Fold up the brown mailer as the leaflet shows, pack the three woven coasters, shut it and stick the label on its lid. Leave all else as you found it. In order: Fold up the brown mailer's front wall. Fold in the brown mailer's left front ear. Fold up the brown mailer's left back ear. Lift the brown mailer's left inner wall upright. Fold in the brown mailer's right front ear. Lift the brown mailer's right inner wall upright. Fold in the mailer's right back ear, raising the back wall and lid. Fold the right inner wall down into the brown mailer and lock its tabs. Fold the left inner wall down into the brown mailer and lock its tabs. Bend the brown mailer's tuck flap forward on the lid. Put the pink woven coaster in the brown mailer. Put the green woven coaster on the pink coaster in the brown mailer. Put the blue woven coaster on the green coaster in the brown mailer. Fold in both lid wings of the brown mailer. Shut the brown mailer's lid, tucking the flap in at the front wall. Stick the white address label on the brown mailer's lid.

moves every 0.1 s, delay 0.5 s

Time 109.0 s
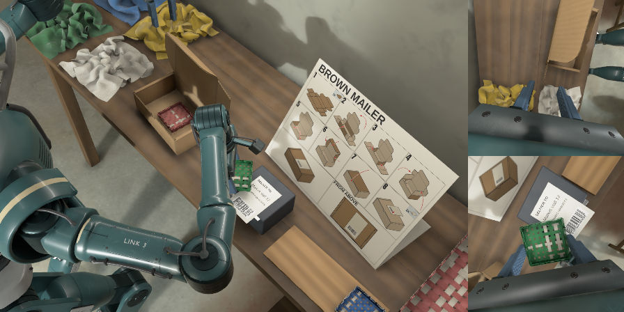C555 R492747411520598504495505400079e483700334 L447721516504598481419492442045e380685495

R474503547499486499500
R477505548498487498500
R477505549498487498500
R477505549498487498500
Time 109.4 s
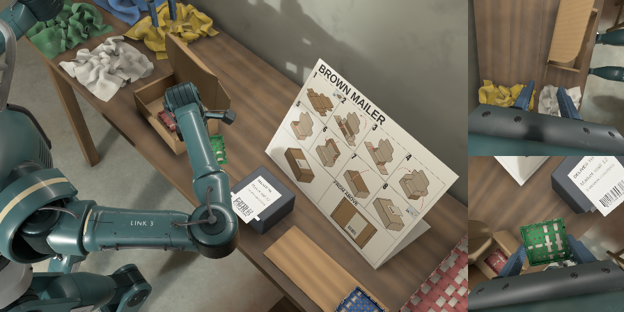C555 R477746428518598510518507402079e486700351 L448721516504598481419492442045e380685495

R478506548499487498500
R480513545499488499500
R484522540499490499500
R492536526499493499500
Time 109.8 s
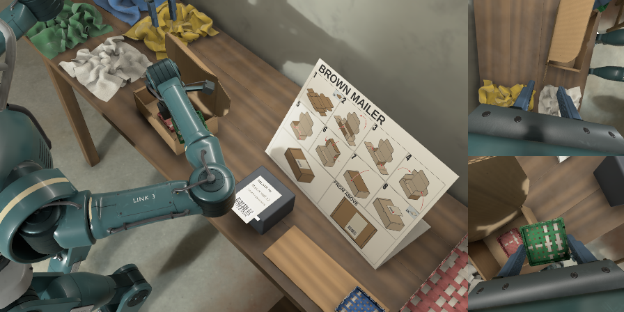C555 R465747447517598512538505407079e484700372 L448721516504598481419492442045e380685495

R500545511
R503538502
R501522500501500500517
R500509500
